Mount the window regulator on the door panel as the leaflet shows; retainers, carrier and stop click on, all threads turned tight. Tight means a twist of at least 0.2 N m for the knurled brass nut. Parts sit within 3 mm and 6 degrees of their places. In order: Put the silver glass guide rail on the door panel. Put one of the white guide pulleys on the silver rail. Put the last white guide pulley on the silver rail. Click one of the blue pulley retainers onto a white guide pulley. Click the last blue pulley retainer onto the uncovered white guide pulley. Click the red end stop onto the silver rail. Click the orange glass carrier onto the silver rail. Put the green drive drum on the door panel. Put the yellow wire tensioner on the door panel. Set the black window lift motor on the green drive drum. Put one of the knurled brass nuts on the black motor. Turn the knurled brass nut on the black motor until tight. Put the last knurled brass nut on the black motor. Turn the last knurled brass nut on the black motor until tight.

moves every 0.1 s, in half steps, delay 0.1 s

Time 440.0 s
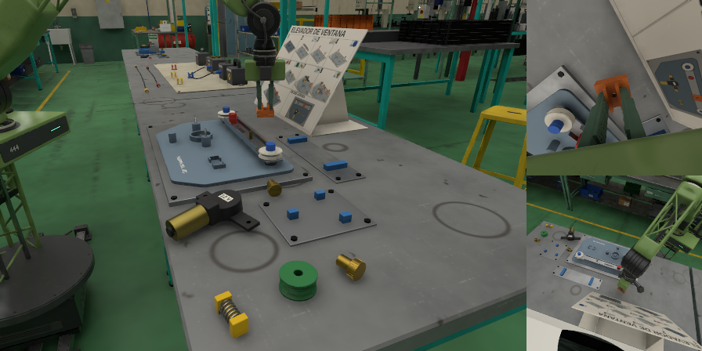C524 R499567504500600500600500505021e404437510

R499436488500506500500
R496452473498516501500
R494466456500528500500
R491482438500538500500
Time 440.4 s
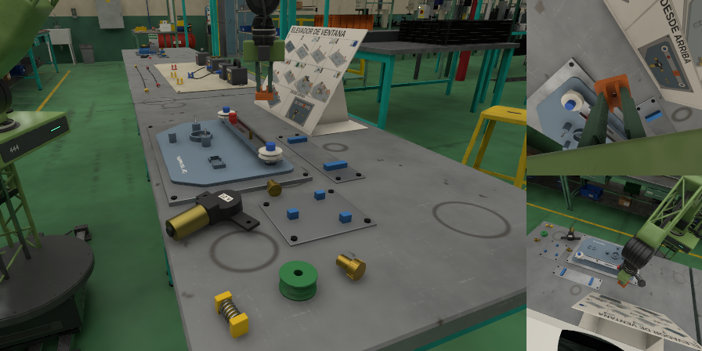C524 R498554501500600500600500499021e399432509

R489494425500546500500
R489498420500550500500
R488500419500550500500
R488500419500550500500
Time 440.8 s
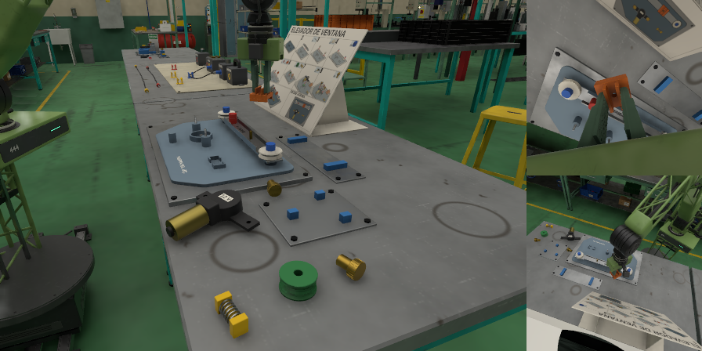C524 R496552484500600500592500462021e397431500

R489500418500552500500
R489500418500552500500
R489500418498550501500
R488500419498550501500
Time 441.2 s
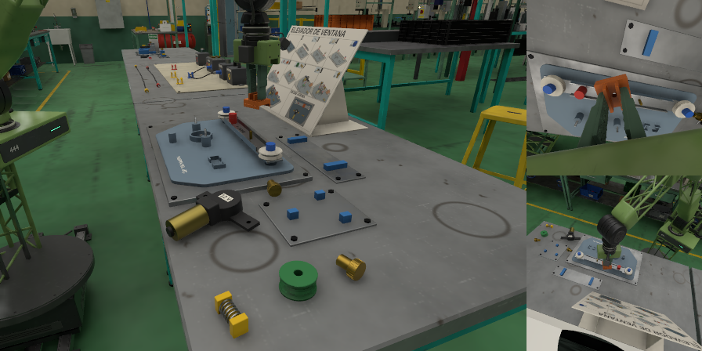C524 R493552468500600500574500433021e395431491

R488504423500548500500
R489510432500542500500
R491516445500534500500
R496520466499522498500
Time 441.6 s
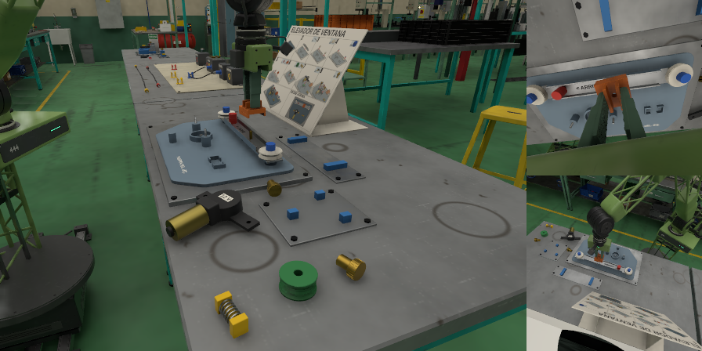C524 R491553451500600500546500411021e395433481

R498520482499510498500
R500516493500504500500
R501512497
hold
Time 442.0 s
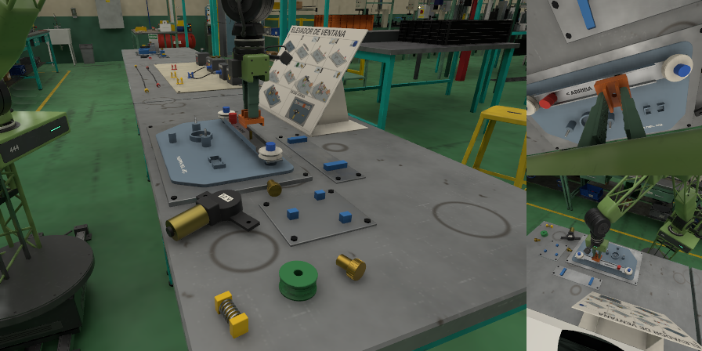C524 R490557446500600500536500407021e396435478

R499502503
hold
R500500500
hold
R500506500
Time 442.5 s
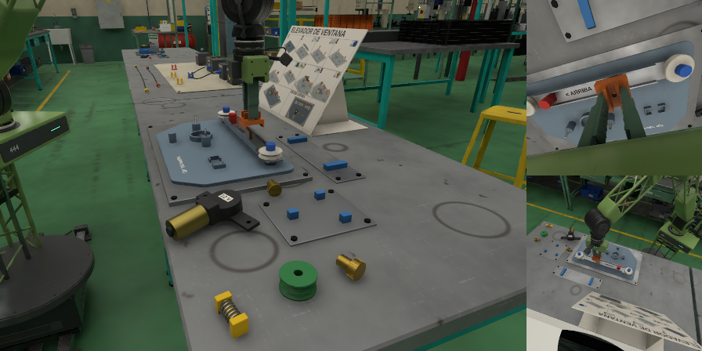C524 R490558446500600500536500407021e396435478

R498510501
R497514499
R497516499
R500516500
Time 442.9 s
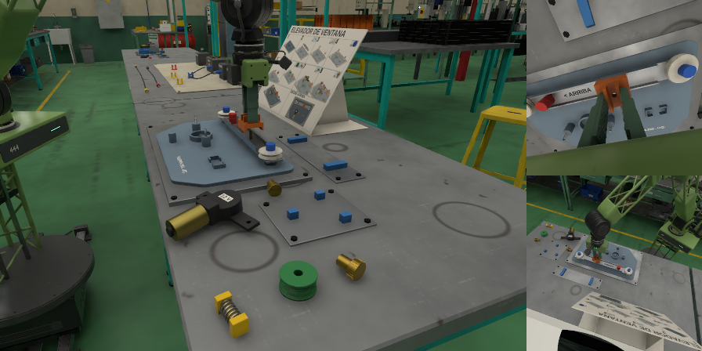C524 R490560446500600500536500407021e396436478

R500512500
R498508501
R498508501
R500508500
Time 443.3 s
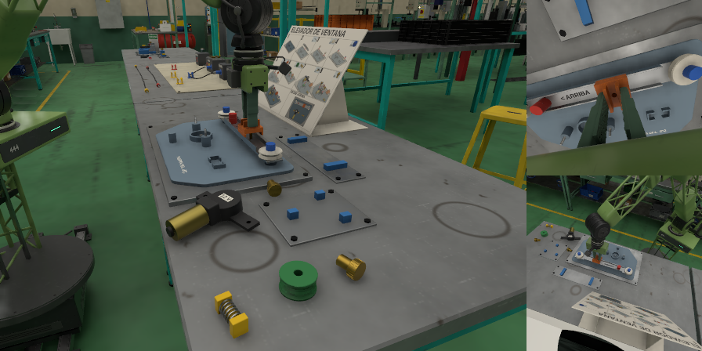C524 R490563446500600500536500407021e397437478

R502506499
hold
R500504500
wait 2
R500508500
R500514500
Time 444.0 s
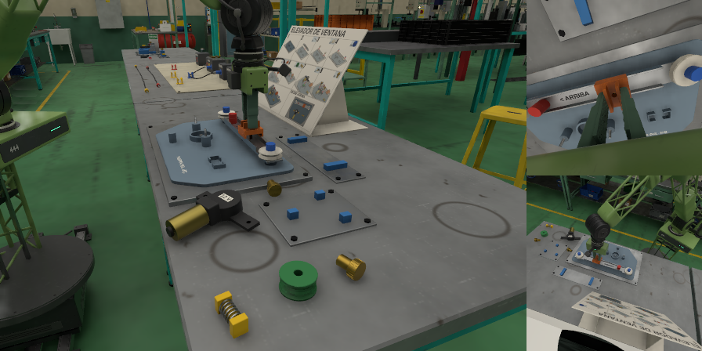C524 R490563446500600500536500407021e398437477

R500522500
R500526500
R498530501
R498534501
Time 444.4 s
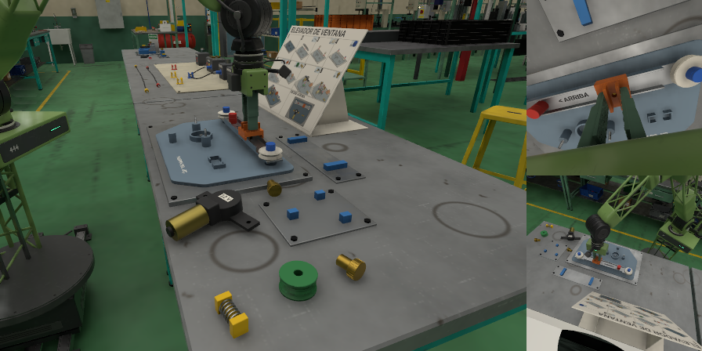C524 R490564446501600500536500407020e398438477

R498538501
R497534499
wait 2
R498530501
R498524501
R498516501
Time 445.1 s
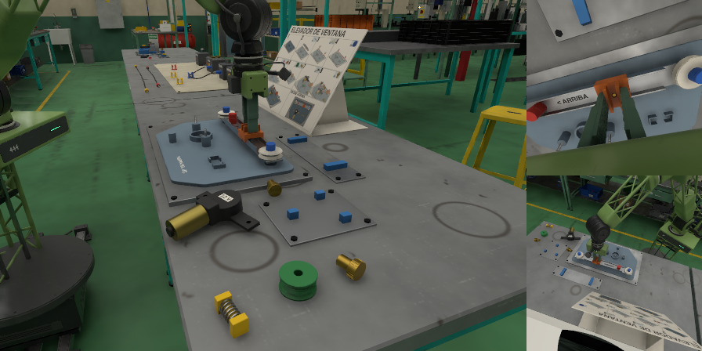C524 R490566446501600500536499407020e398438477

R498508501
R498502501
R497498499
R497496499
hold
R498496501
hold
R498496501501500502510
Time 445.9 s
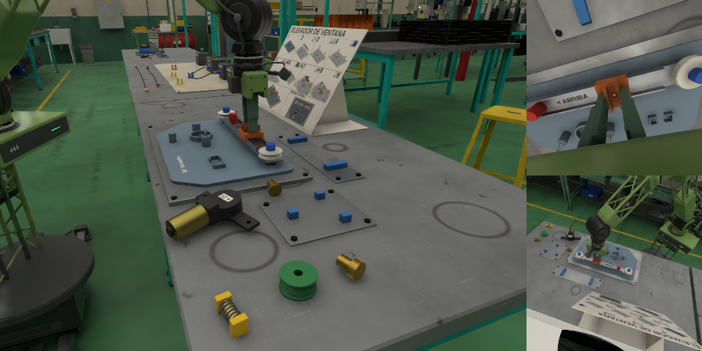C524 R490566446501600500536499407021e398438477

R497496499501500502509
hold
R500500500500500500500
hold
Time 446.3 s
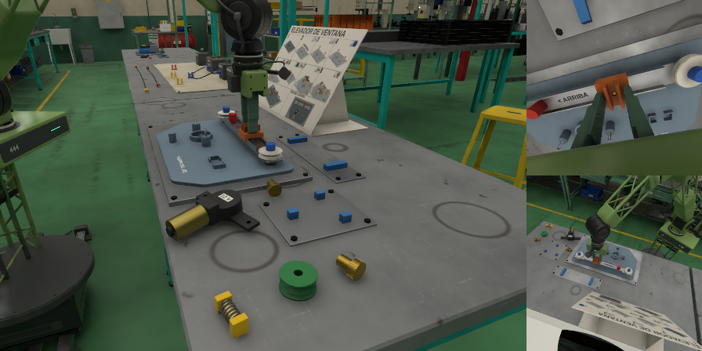C524 R489565446500600500536500407031e398438477

hold
hold
hold
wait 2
R500482500
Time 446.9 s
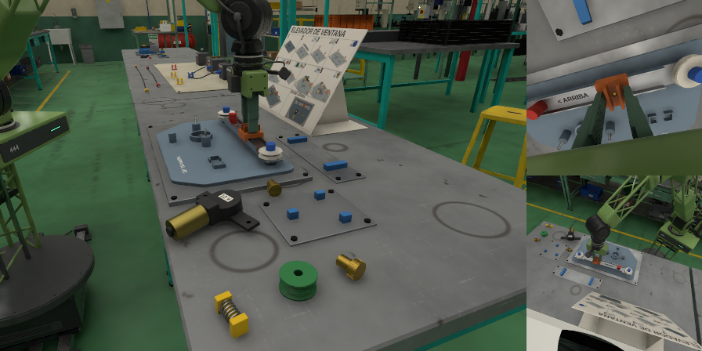C524 R490565446500600500536500407030e398438477

R500462500
R500454500
R500460500
R500478500
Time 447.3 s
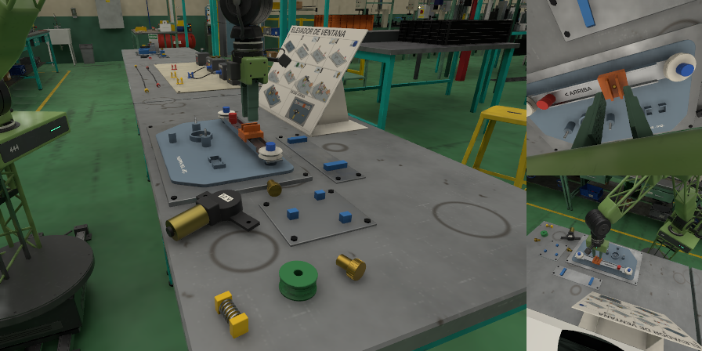C524 R490557446500600500536500407030e396435478

R500492500
hold
R500500500
B501499499
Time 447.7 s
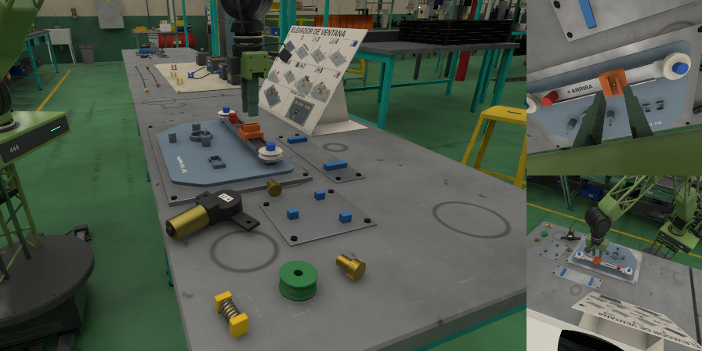C524 R490556446500600500536500407030e395434478

B504492491
B509480476
B517466460
B523456448
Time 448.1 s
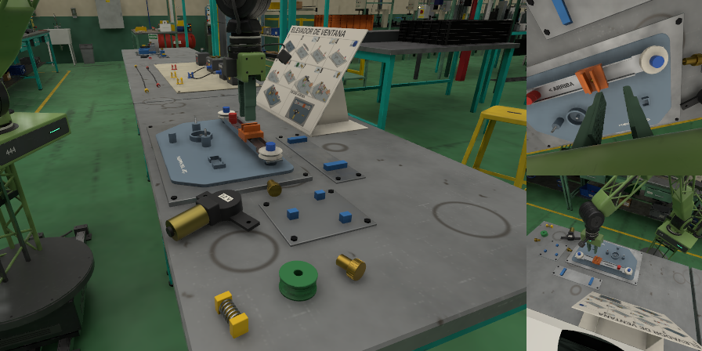C524 R488555430500600499531499405030e395434471

B527452442
B529453442
B528459448
B524469459
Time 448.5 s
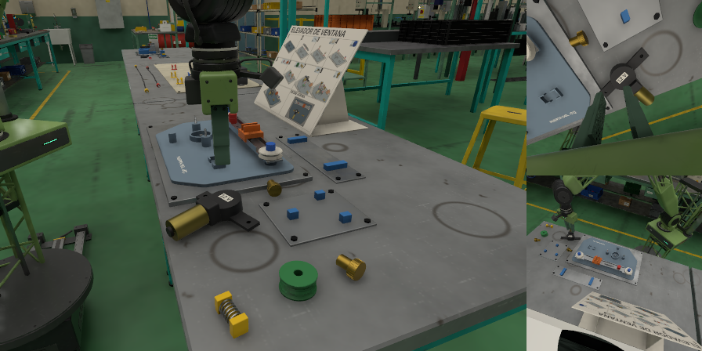C524 R479556371500600500515500401030e394434428

B515481473
hold
hold
hold
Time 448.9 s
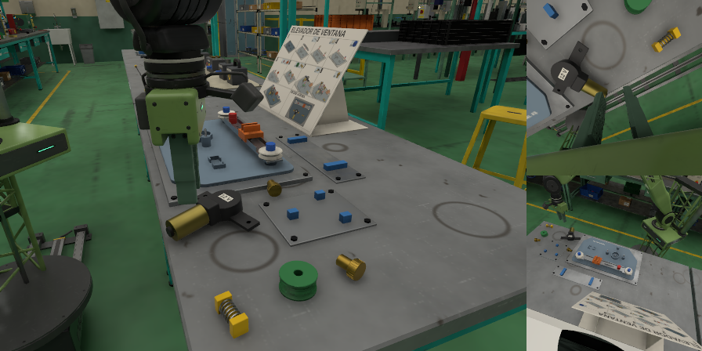C524 R474556349500600500508500400030e392434406

hold
hold
hold
R523500487500502500530
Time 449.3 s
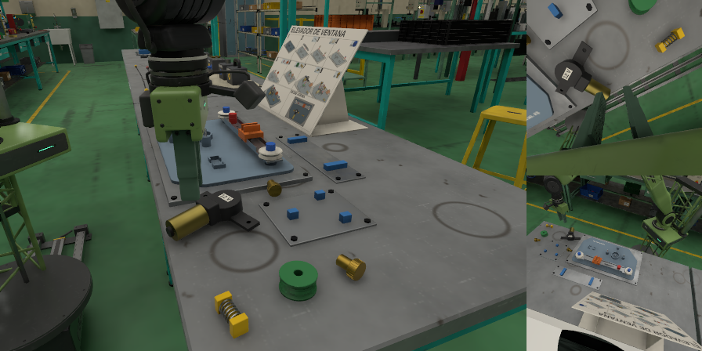C524 R474555350500600500508500400030e392434408

R548500474
R569504462500504500500
R580502457500504500500
R588502451500504500500
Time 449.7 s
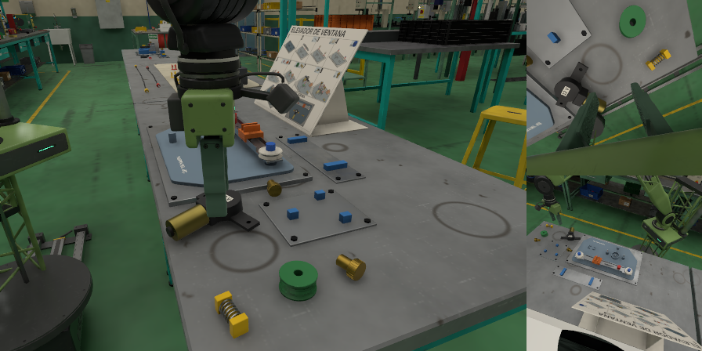C524 R485555344500600500506500400060e398441404

R588506451500504500500
R577512457500504500500
R564522466499504498500
R543534478
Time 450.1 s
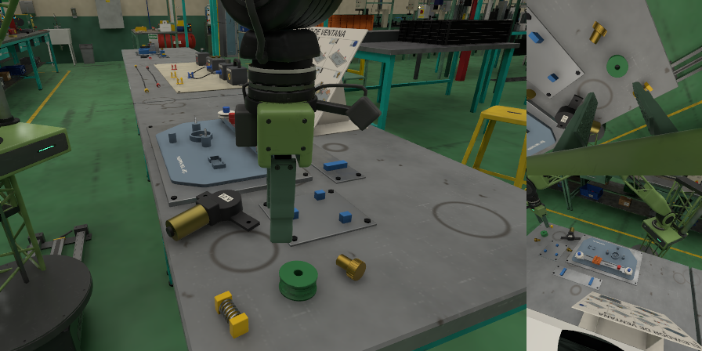C524 R503557334499600500503500400060e410460397

R523544487
R508544494
R503536498
R500520500
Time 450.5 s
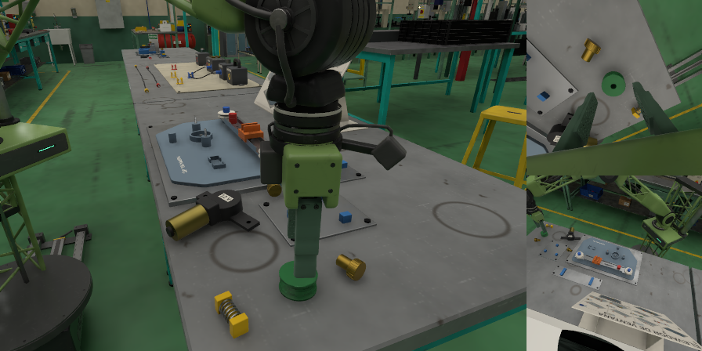C524 R507565332500600500502500400060e415469394

hold
hold
hold
R498510501
